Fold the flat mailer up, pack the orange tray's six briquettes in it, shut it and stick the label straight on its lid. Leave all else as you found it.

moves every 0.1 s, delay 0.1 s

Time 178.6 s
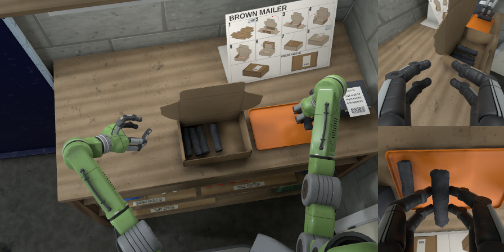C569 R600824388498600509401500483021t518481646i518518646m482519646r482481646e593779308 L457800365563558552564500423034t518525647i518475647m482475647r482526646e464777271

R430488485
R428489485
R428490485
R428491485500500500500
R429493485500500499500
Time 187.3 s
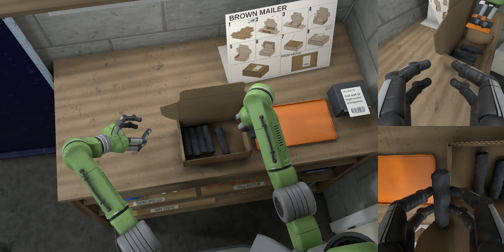C569 R548818377508599511402510484022t518482646i518520646m482520646r482482646e569772299 L457800364563558552564500423034t518525647i518475647m482475647r482526646e464777271

R474527494502501490500
R490537497501501493500
R500539498501500497500
R503536499501500499500
R503531499
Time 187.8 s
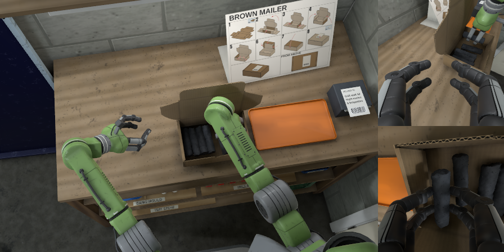C569 R536834375524596513404526486022t518482646i518520646m482520646r482482646e559778300 L457800365563558552564500423034t518525647i518475647m482475647r482526646e464777271

R501520499
hold
hold
hold
R503515498
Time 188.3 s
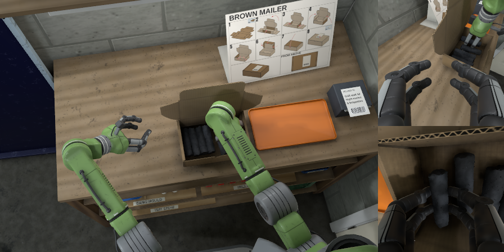C569 R535837375522597513404524486021t518480647i518517644m482518645r482481647e559779300 L457799364563557552564500423034t518525647i518475647m482475647r482526646e464777271

Rt500508498i500493498m500492498r500511497 L501500502
Rt500501500i500501500m500500501r500501500 L501500503
R502507498t500499500i500502500m500501500r500499500 L501501505
R502495498500500498500t500499499i500503500m500502500 L501500505
R500476498500500500500t500499499i500504501m500503500r500500499 L502500504
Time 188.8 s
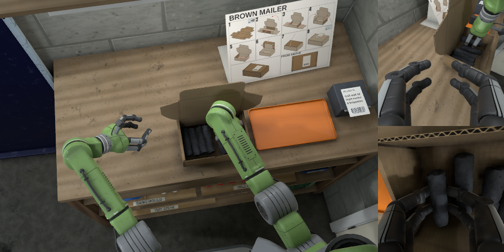C569 R535837375522597513404524486023t518477648i518516643m482519646r482478648e560779300 L457800365563557552564500423034t518525647i518475647m482475647r482526646e463777272

R499454497501500502500t500499499i500504501m500503500r500499499 L503498501
R502446496501503505500t500497500i500504501m500503500r500497500 L504497499
R508456496499508508500t500498500m500503500r500496500 L504498499
R516470497498514513500i500503501m500503500 L503499501
R522482498497520517500i500503501m500503501 L503500503
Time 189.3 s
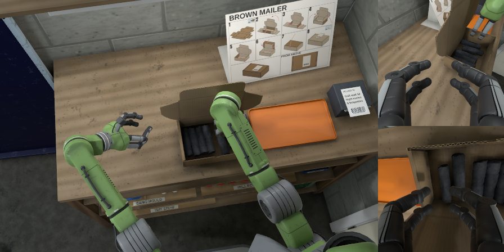C569 R535819374516598512402517490032t518474647i518522645m482523646r482476647e562770299 L458800367563557552564500423034t518525647i518475647m482475647r482526646e464777272

R527489498497524520500i500503501 L503500503
R529490498497526520500 L504499502
R529489497497526521500i500502501 L503499501
R528489496497526521500 L503499501
R527491497496526521500 L502499501
